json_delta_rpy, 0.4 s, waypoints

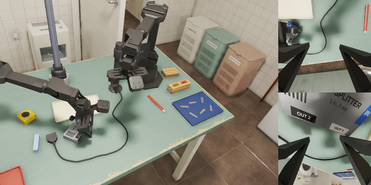R 376 85 30, 12 29 -95, -96 28 -4, 66. L 348 228 200, -3 0 -100, 4 100 0, 66. Camera 950 -35 799, -65 36 -67, 36 92 14

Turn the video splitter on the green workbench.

{"right": {"position": {"x": -18.4, "y": -9.5, "z": 0.1}, "rotation": {"roll": -2.2, "pitch": 0.6, "yaw": 13.8}}, "left": {"position": {"x": 0.2, "y": -0.2, "z": -0.1}, "rotation": {"roll": -0.1, "pitch": -0.1, "yaw": 0.0}}}
